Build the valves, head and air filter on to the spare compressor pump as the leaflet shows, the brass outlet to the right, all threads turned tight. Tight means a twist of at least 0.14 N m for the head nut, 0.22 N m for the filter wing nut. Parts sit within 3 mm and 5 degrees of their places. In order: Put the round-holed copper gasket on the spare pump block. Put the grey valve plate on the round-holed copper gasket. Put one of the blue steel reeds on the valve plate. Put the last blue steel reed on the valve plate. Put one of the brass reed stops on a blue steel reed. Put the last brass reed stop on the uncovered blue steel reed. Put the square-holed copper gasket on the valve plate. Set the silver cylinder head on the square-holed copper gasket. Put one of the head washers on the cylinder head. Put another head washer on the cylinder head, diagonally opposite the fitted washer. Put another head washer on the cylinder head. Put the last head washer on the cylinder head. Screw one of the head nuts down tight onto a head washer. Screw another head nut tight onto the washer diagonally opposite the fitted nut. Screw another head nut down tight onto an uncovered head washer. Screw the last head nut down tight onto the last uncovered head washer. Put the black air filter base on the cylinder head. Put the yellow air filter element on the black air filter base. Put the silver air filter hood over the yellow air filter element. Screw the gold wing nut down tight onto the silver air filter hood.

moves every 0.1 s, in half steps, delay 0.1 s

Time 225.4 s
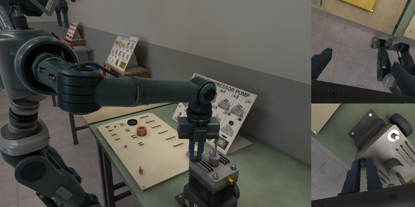C524 R528605389501600501599499489012e460539357 L371526580499600501559501420110e306489548

R500498500500612500500
R500498500500588500500
R500498500500546500500
hold
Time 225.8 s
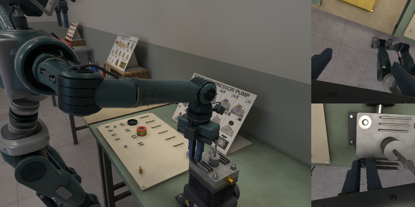C524 R528605389501600501570500428012e460539357 L371526580499600501559501420110e306489548

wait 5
R500496500
hold
hold
R500496500500500500510
R500496500500500500505
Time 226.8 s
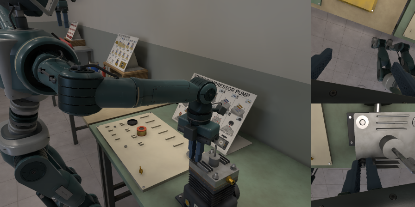C524 R528605389501600501568500427012e460539357 L371526580499600501559501420110e306489548

hold
hold
R500496500500492500500
R500488500500476500500
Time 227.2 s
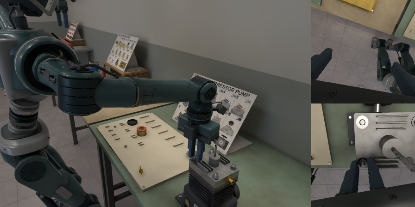C524 R529605389501600501568500427017e460539357 L371526580499600501559501420110e306489548

R500486500500448500500
R500492500500416500500
R498500499500394500500
R498500499500386500500
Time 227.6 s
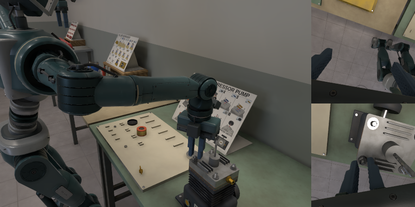C524 R529603389501600501585500447017e460539356 L371526580499600501559501420110e306489548

R500500500500386500500
R500500500500384500500
R500500500500384500500
R500500500501384498500
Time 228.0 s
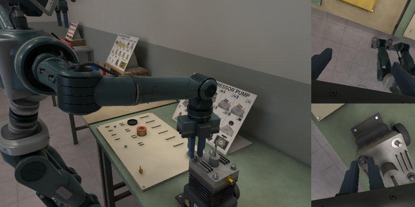C524 R528603389500600501594499535017e460539356 L371526580499600501559501420110e306489548

R500500500501386498500
R500500500500386500500e501508498
R500500500500384500500
R502500501500384500500
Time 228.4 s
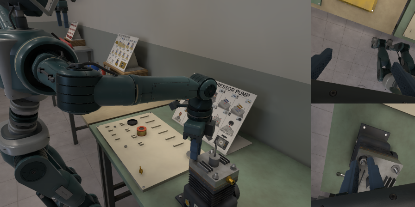C524 R528603389501600501538499592017e460539356 L371526580499600501559501420110e306489548

R500500500500386500500
R500500500500386500500
R500500500501384498500
R500500500501384498500
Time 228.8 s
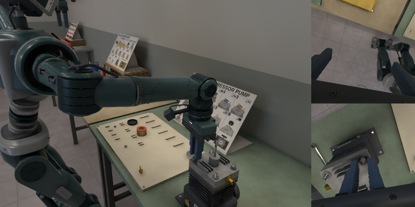C524 R528603389500600501458500591017e460539356 L371526580499600501559501420110e306489548

R500500500500384500500
R500500500500384500500
R500500500500386500500
R500500500500386500500
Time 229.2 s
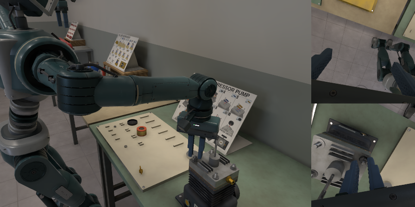C524 R528603389501600501408500540017e460539356 L371526580499600501559501420110e306489548

R500500500500384500500
R500500500500386500500
R500500500500386500500
R500500500500386500500e499506497
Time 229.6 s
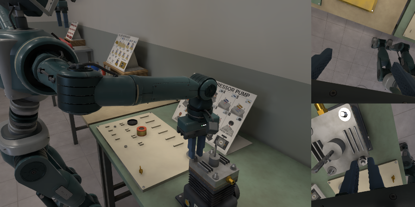C524 R528603389501600501413501451017e460539356 L371526580499600501559501420110e306489548

R500504500500400500500
R500512500500428500500
R500516500500460500500
R500510500500484500500
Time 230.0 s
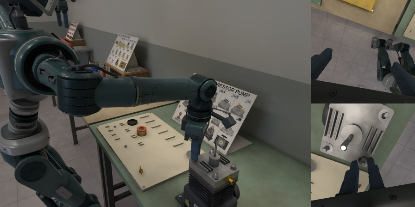C524 R528604389501600501464501407017e460539356 L371526580499600501559501420110e306489548

hold
hold
hold
R500500500500500500483
hold
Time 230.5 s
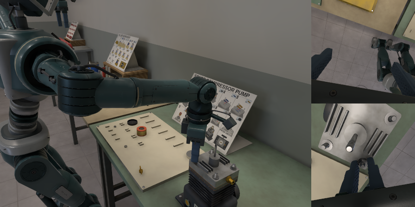C524 R528605389501600501471501404017e460540357 L371526580499600501559501420110e306489548

hold
hold
R500500500500524500500
R500500500500566500500
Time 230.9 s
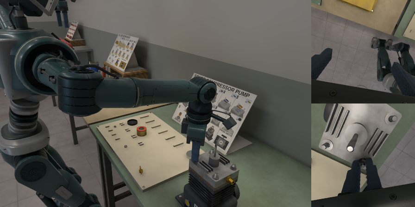C524 R528605389501600501471501404012e460540357 L371526580499600501559501420110e306489548

R500500500500600500500
R500500500500610500500
R500500500500614500500
R500500500500614500500
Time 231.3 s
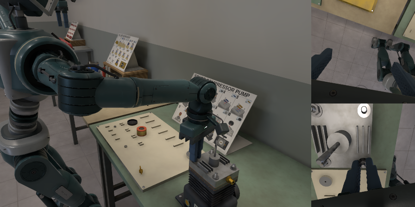C524 R528605389501600501422501438012e460539357 L371526580499600501559501420110e306489548

R500500500500612500500
R501500498500612500500
R501500498500612500500
R501500498500614500500
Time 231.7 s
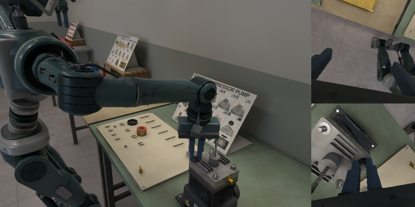C524 R528605389501600501401501513012e460539357 L371526580499600501559501420110e306489548

R500500500500614500500e499506497
R500500500500612500500
R500500500500612500500
R500500500500612500500
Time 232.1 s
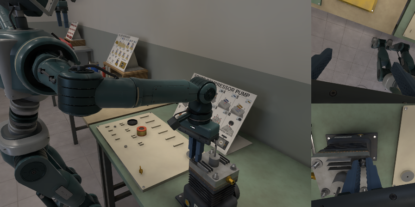C524 R528605389501600501441500581012e460540357 L371526580499600501559501420110e306489547

R500500500500612500500
R500500500500612500500
R500500500500612500500
R500500500500612500500
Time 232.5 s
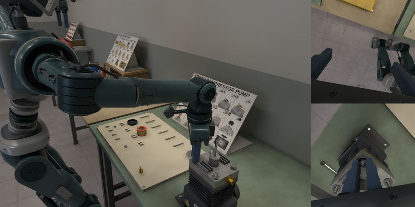C524 R528605389501600501518499598012e460539357 L371526580499600501559501420110e306489547

R500500500502612501500
R500500500502612501500
R500500500500612500500
R500500500499612502500
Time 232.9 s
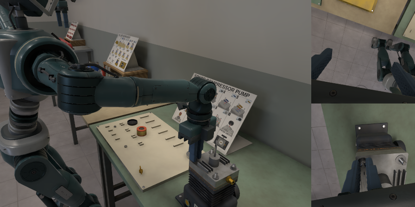C524 R528605389501600501583498556012e460539357 L371526580499600501559501420110e306489547

R500500500499614502500
R500500500500612500500e501506498
R500500500500612500500
R500500500500612500500
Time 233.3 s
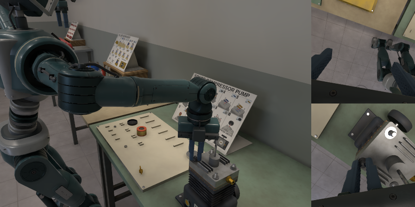C524 R528605389501600501598499479012e460539357 L371526580499600501559501420110e306489547

R500500500500588500500
R500500500500546500500
R500500500500514500500
hold
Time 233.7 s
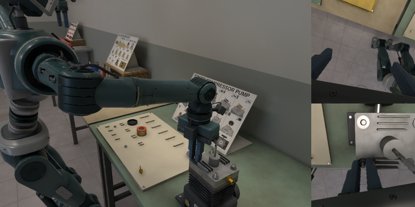C524 R528605389501600501569500427012e460539357 L371526580499600501559501420110e306489548

hold
R500500500500500500510
R500500500500500500505
hold
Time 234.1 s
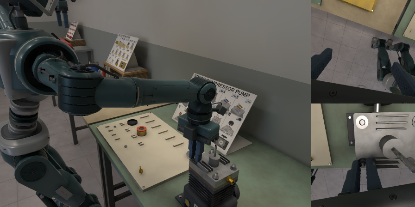C524 R528605389501600501568500427013e460539357 L371526580499600501559501420110e306489548

hold
R500496500500490500500
R500488500500474500500
R500486500500448500500
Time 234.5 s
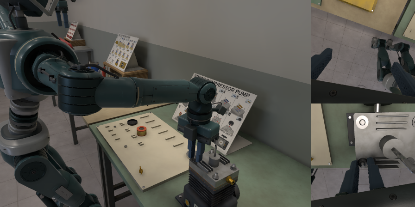C524 R528605389501600501570500428017e460539357 L371526580499600501559501420110e306489548

R500492500500416500500
R500498500500394500500
R501500498500386500500
R501500498500386500500
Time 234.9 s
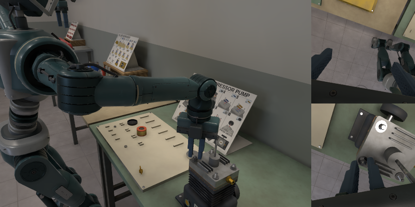C524 R528603389501600501597499474017e460539356 L371526580499600501559501420110e306489548

R500502500500386500500
R500500500500386500500
R500500500500384500500
R500500500500384500500e499506497
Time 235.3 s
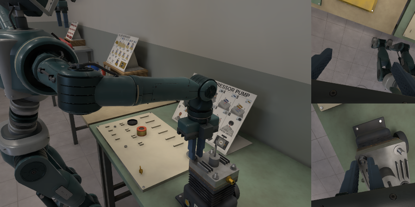C524 R529603389501600501590499544017e460539357 L371526580499600501559501420110e306489548

R500500500501384498500
R499500502501386498500
R498500499500386500500
R500500500500386500500
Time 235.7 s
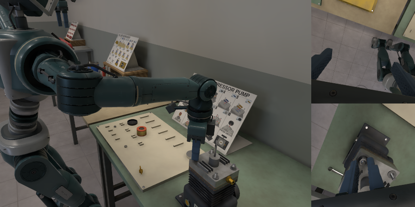C524 R528603389501600501518499598017e460539356 L371526580499600501559501420110e306489548

R502500501500384500500
R500500500500384500500
R500500500500384500500
R500500500500384500500
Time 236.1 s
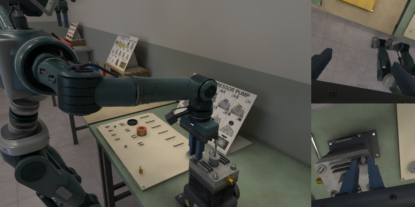C524 R529603389501600501449500586017e460539357 L371526580499600501559501420110e306489548

R500500500500386500500
R500500500500386500500
R500500500501386498500
R500500500501384498500e499504497
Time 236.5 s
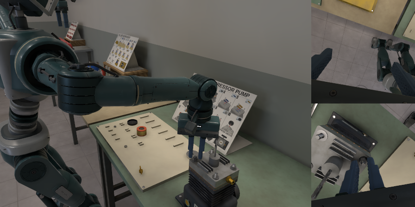C524 R528603389501600501401500511017e460539357 L371526580499600501559501420110e306489548

R500500500500384500500
R500500500500384500500
R500502500500386500500
R500506500500402500500
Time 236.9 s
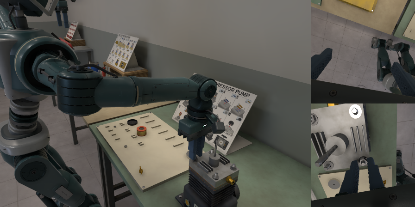C524 R529603389501600501418501442017e460539356 L371526580499600501559501420110e306489548

R500514500500430500500
R500516500500460500500
R500510500500482500500
hold
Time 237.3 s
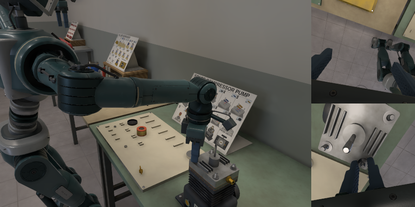C524 R529605389501600501469501405017e460539357 L371526580499600501559501420110e306489548

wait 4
R500502500
hold
hold
hold
R500500500500500500483
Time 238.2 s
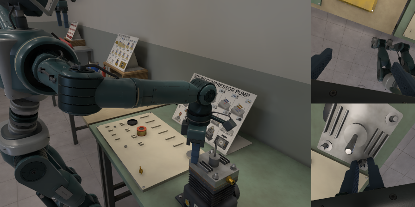C524 R528606389501600501471501404017e460539357 L371526580499600501559501420110e306489548

hold
hold
hold
R500500500500524500500
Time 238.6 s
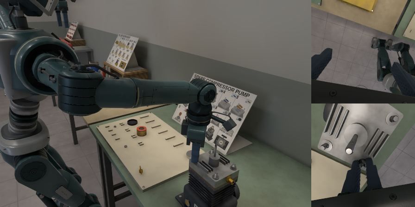C524 R528606389501600501471501404012e460539357 L371526580499600501559501420110e306489548

R500500500500568500500
R500500500500602500500
R500500500500614500500
R500500500500614500500
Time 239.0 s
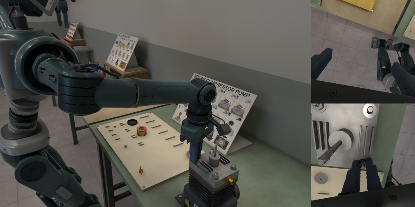C524 R528606389501600501428501431012e460539357 L371526580499600501559501420110e306489548

R500500500500612500500
R500500500500614500500e501506498
R500500500500616500500
R500500500500614500500
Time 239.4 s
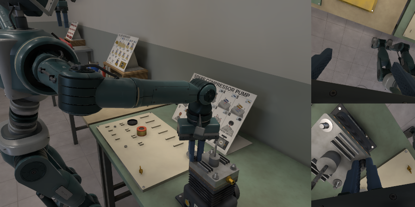C524 R528606389501600501400501505012e460539357 L371526580499600501559501420110e306489548

R500500500500612500500
R500500500500614500500
R500500500500614500500
R500500500500616500500
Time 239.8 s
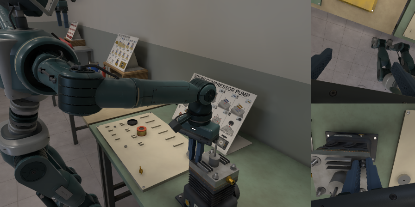C524 R528606389501600501435500576012e460539357 L371526580499600501559501420110e306489547

R501500498500616500500
R501500498500614500500
R501500498500614500500
R501500498500614500500
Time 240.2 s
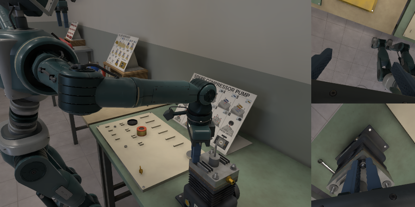C524 R528606389501600501501499600012e460539357 L371526580499600501559501420110e306489547

R500500500500614500500
R500500500500600500500e501506498
R500500500500578500500
R501500498500562500500
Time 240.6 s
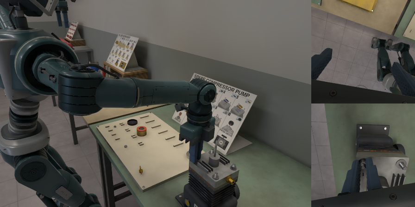C524 R528606389501600501570499571012e460539357 L371526580499600501559501420110e306489547

R501500498500554500500
R501500498500552500500
R501500498500552500500
R500500500500542500500
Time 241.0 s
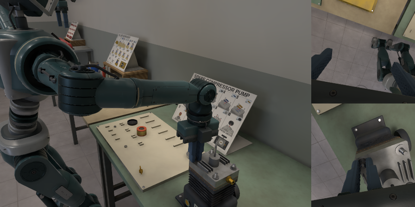C524 R528606389501600501594499533012e460540357 L371526580499600501559501420110e306489548

R500500500500524500500
R500500500
hold
hold
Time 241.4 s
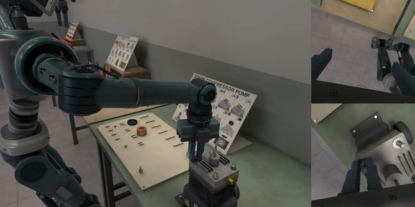C524 R529606389501600501598499519013e460539357 L371526580499600501559501420110e306489547

R500500500500502500510
R500500500500500500509
hold
hold
R500488500
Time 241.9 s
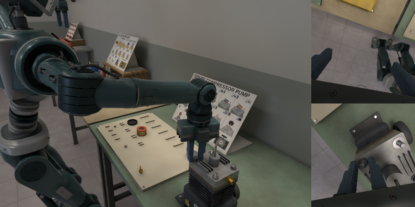C524 R529606389501600501598499519022e460539357 L371526580499600501559501420110e306489547

R500468500
R493460510500494500500
R480474525500480500500
R470494539500468500500
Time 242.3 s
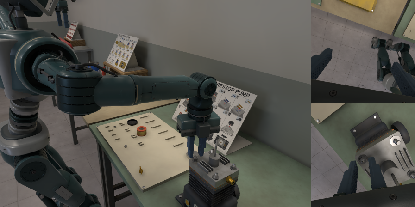C524 R528602389501600501598499520022e460539356 L371526580499600501559501420110e306489547

R463512544500464500500
R461522547499462502500
R461526547501462503500
R461526547502460501500
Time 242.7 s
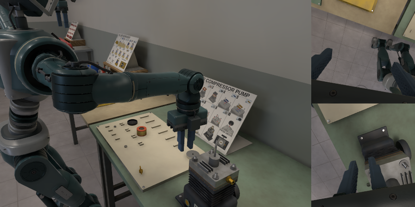C524 R522601397501600501591499540022e458538355 L371526580499600501559501420110e306489548

R461526547500462500500
R461524547500462500500
R461524547500462500500
R461524547500460500500
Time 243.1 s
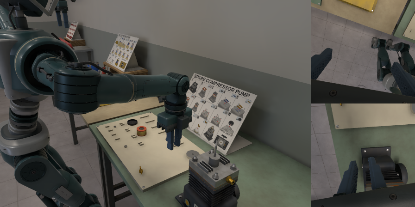C524 R513607408501600500574499567022e459538356 L371526580499600501559501420110e306489547

R461526547500460500500
R461524547502462501500
R461524547502462501500
R464524547500462500500
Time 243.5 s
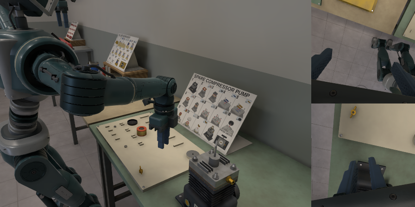C524 R506612417501600500555499583022e462540357 L371526580499600501559501420110e306489547

R463526548499462502500
R461524547499462502500
R461524547500462500500
R462524546500462500500
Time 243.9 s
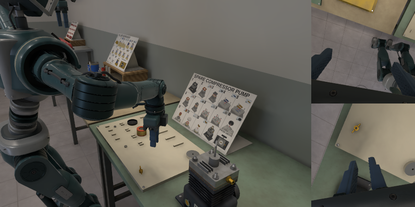C524 R497618428500600500527500596022e466545361 L371526580499600501559501420110e306489547

R462526546500462500500
R461526547502460501500
R461524547502460501500e527524530
R461524547500462500500
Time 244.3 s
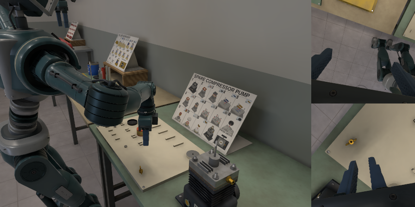C524 R489623438500600500500500600022e471551366 L371526580499600501559501420110e306489547

R463524548500462500500
R461526547500462500500
R462524546500462500500
R462524546500462500500
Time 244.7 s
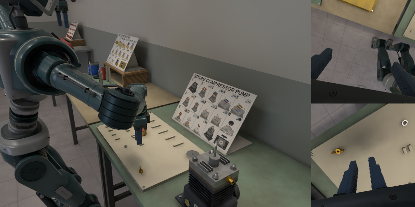C524 R482627446500600500475500597022e477557373 L371526580499600501559501420110e306489548

R461524547500460500500
R461524547500460500500
R462526546501462503500
R464526547501462503500
